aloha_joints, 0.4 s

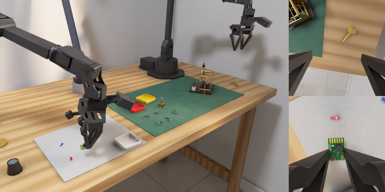R joints 35 32 79 -4 75 -35, 456 -213 41, -4 -11 -99, -95 32 0, 19. L joints -22 2 95 4 84 -19, 404 591 185, 1 -8 -100, -7 99 -8, 66. Camera 971 -452 420, -70 59 -40, 64 77 1
[-0.381, 0.034, 1.652, 0.075, 1.474, -0.324, 1.00, 0.605, 0.558, 1.370, -0.068, 1.306, -0.617, 0.29]

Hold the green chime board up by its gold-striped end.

[-0.280, 0.006, 1.698, 0.010, 1.435, -0.132, 0.63, 0.605, 0.558, 1.356, -0.025, 1.310, -0.527, 0.26]
